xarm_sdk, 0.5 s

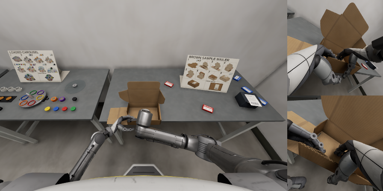R 471 4 23, -9 0 -100, 99 -7 -9, 82, tips 11 2 134, 25 100 135, 7 100 135, -11 101 131. L 429 74 55, 1 -95 -31, -100 -1 0, 54, tips 13 -16 134, 25 -87 135, 7 -86 135, -11 -86 132. Base. Head 0 50. Camera 126 1 722, 64 0 -76, 0 -100 0
right.set_servo_cartesian([471.0, 3.9, 22.9, -174.6, 0.5, 85.9])
right.set_gripper_position(675)
right.move_thumb(10.6, 1.5, 133.9)
right.move_index(24.9, 99.8, 135.4)
right.move_middle(6.7, 100.3, 135.1)
right.move_ring(-11.4, 100.5, 131.4)
left.set_servo_cartesian([429.4, 74.4, 54.8, -180.0, -72.1, -89.4])
left.set_gripper_position(439)
left.move_thumb(13.0, -16.5, 133.8)
left.move_index(24.9, -86.6, 135.4)
left.move_middle(6.6, -85.9, 135.5)
left.move_ring(-11.2, -86.3, 131.6)
base.move(0.0, 0.0, 0.0)
head.move(0.0, 49.9)

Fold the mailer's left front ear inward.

right.set_servo_cartesian([470.3, 2.5, 11.0, -171.9, 0.1, 86.3])
right.set_gripper_position(740)
right.move_thumb(11.0, 1.6, 134.0)
right.move_middle(9.3, 116.0, 136.1)
right.move_ring(-11.4, 100.2, 131.4)
left.set_servo_cartesian([455.6, 130.1, 54.3, -180.3, -72.1, -89.1])
left.set_gripper_position(658)
left.move_thumb(10.4, -1.9, 133.8)
left.move_index(25.0, -101.4, 135.5)
left.move_middle(6.6, -99.5, 135.5)
left.move_ring(-11.2, -100.7, 131.7)
